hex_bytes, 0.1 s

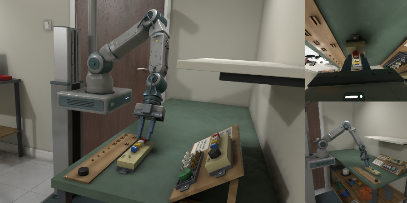R -14 307 838, -17 82 -55, 95 -1 -31, 26. Base. Camera 1164, 1 20 98, 100 -6 0

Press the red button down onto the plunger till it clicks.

7E28017D6800800800B52800800800
